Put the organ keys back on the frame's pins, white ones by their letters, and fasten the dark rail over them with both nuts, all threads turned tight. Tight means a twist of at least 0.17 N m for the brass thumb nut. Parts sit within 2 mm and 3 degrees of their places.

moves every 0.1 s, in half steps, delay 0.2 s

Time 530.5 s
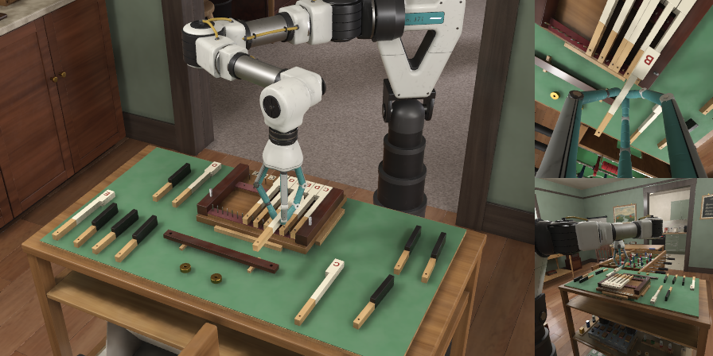C534 R501746577496600501589504455007t500487699i505507697m495507697e459675657

R464498643502502501500
R465498638
R468500627
R471506611e487514615
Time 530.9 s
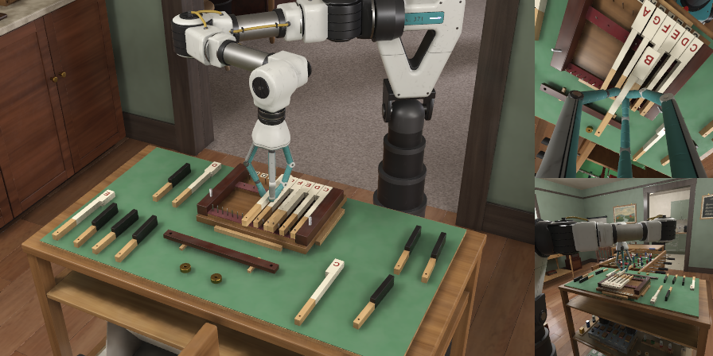C534 R495747600496600501589504454007t500487699i505507697m495507697e451677678

R481520581e492512584
R490530551e497512553
R497528524502500501500
R501520510
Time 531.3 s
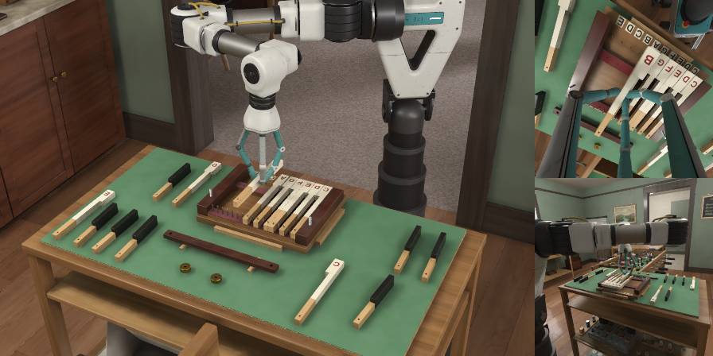C534 R490748618495600501588505453007t500487699i505507697m495507697e448679696

R501510504
hold
hold
hold
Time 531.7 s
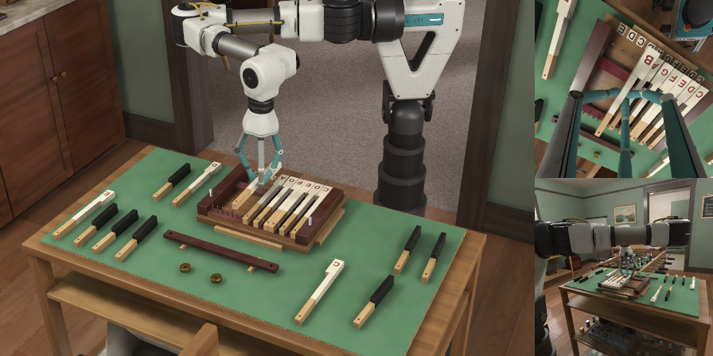C534 R489752620495600503588506453007t500487699i505507697m495507697e448680699

hold
R503500503
R503504503
R503508503
R502512501
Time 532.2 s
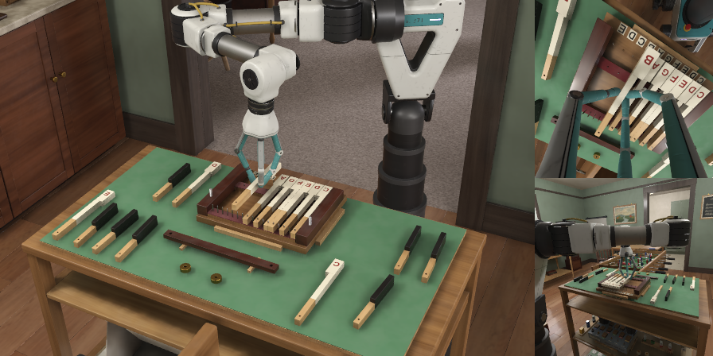C534 R489752620495600503588506453007t500487699i505507697m495507697e448680699

R501512502i489489494
R501514502
R502514501
R503514503
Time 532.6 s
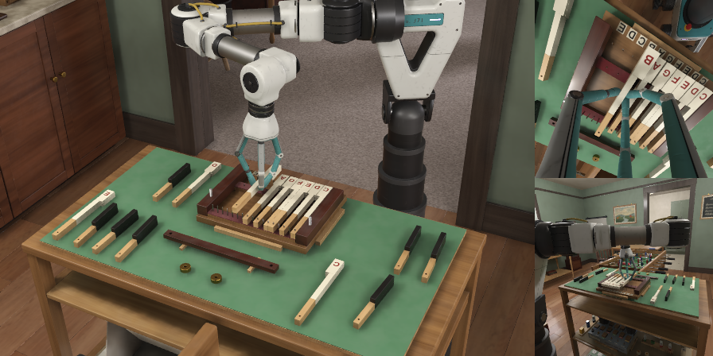C534 R489754620495600503588506453007t500487699i505507697m495507697e448680699

R503512503
R503512503
R502512501
R502514501
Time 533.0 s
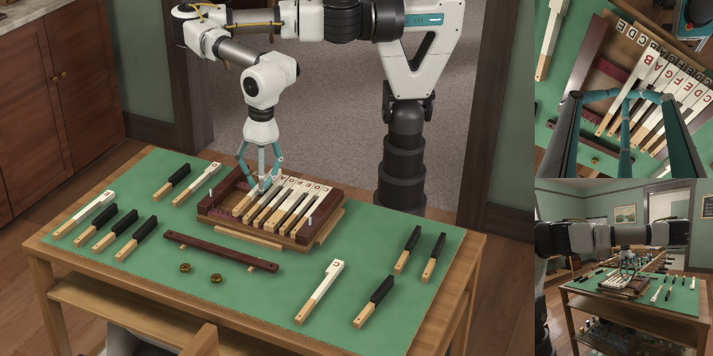C534 R489757621495600503588506453007t500487699i505507697m495507697e448680699

R502512501
R502510501
hold
hold
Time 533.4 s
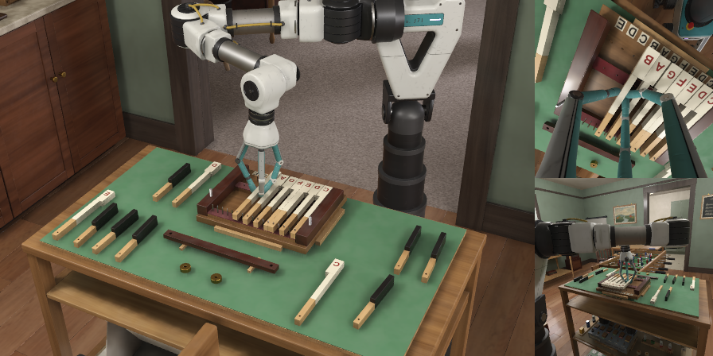C534 R489759620495600503588506453007t500487699i505507697m495507697e448680698

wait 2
Rm511489494
Rt500510496i495493497m505493497
R501496502t500500499i506499501m494499501
R501494502t500494500i512503502m488503502
R501492502t500493500i513503502m487503502
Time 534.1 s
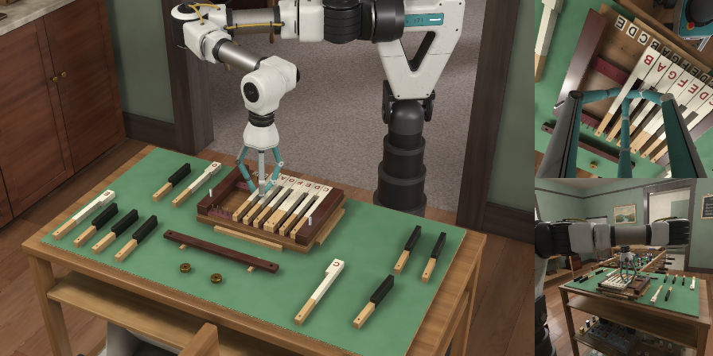C534 R489760620495600503588506453007t500487699i505507697m495507697e448680698

R503488503t500494501i512503502m488504502
R503484503t500498500i508503501m492503501
R503478503i505502501
R502476501t500501500i501501501
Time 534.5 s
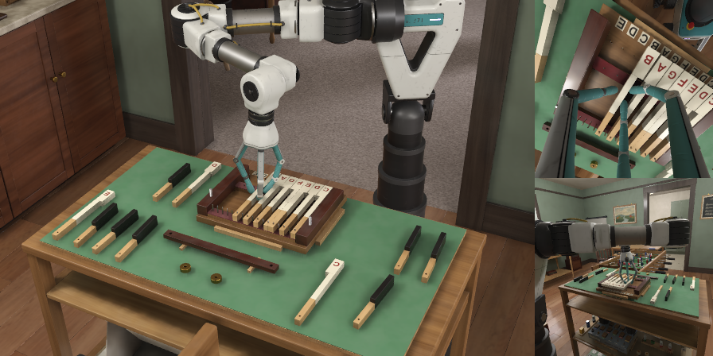C534 R489759620495600503588506453027t500479699i517509699m483509699e448680699

R502476501i497500500m502500500
R502482501i496499500m504499500
R502486501
hold
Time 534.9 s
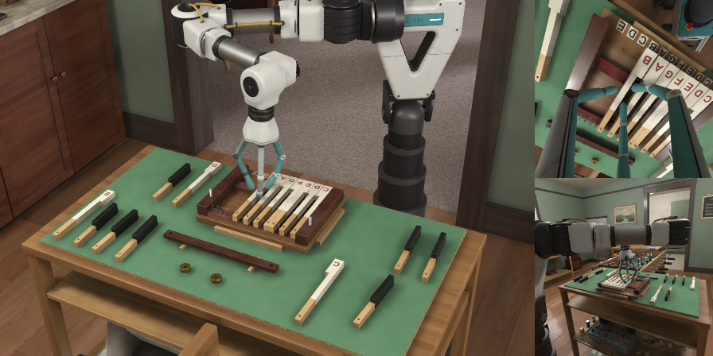C534 R489756621495600502588506453033t500479699i521511700m479511700e448680699

hold
hold
hold
R505478494t500497500i503502500m497502500
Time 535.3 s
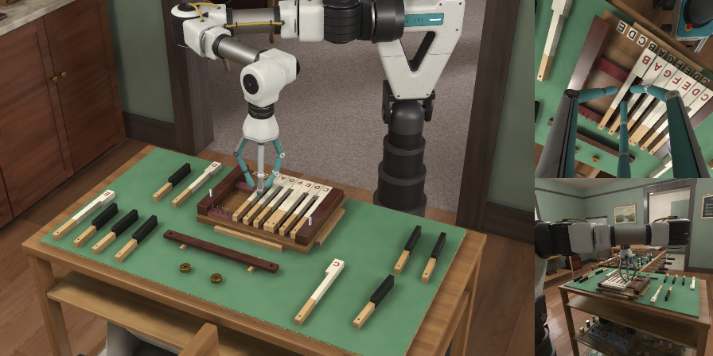C534 R489755621495600503588506453028t500479699i518510700m482510700e448680699

R510460484
R523454453
R539460421t500499500
R551474392
R558486376499502498500
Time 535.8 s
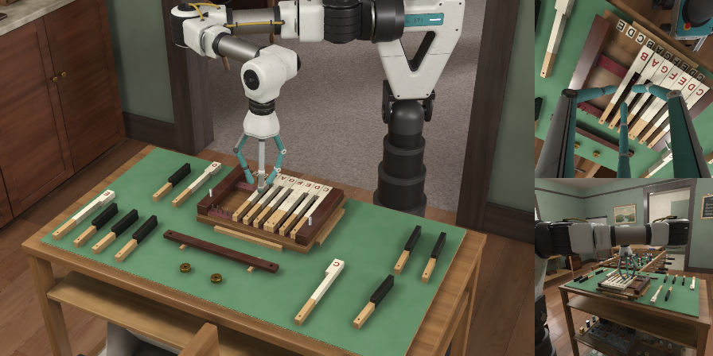C534 R490751618495600502588506453035t500477699i521512700m479512700e448679696

R562492368
R563496366e541496366
R563496366498502499500
R563496366
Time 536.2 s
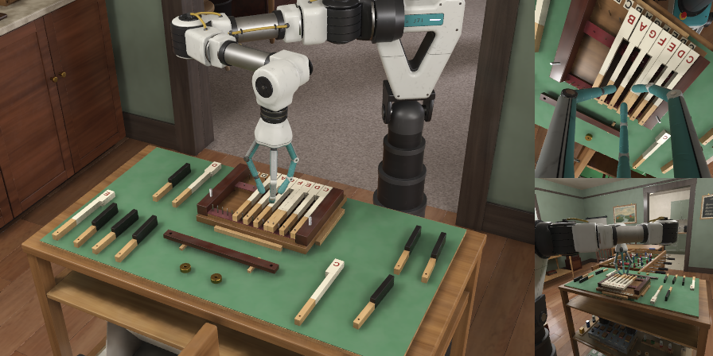C534 R498748600495600503588505453035t500476699i521512700m479512700e452679675

R563496366
R563496366498502499500
R563496366
R563498366498502499500e586498390
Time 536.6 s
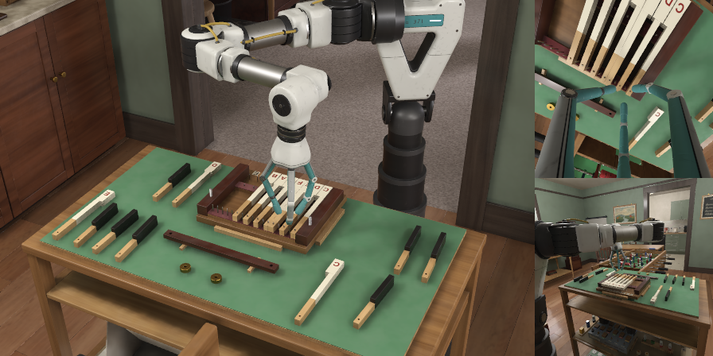C534 R507748579496600503588505452035t500476699i521512700m479512700e460678654

R562502368
R561510372496502499500
R551530392
R540550419
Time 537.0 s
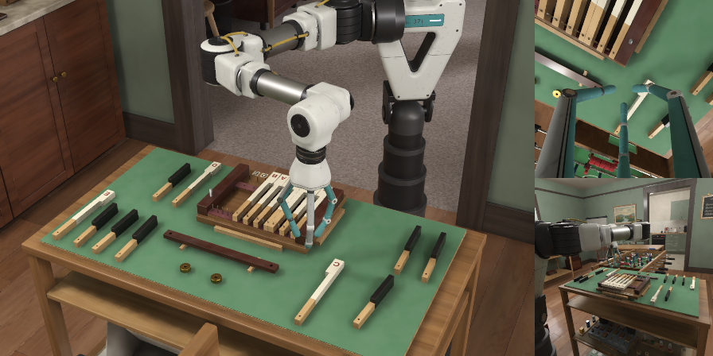C534 R517748558497600503587504451035t500476699i521512700m479512700e474678636

R525560451
R514558477
R506544492498502501500
R502526499
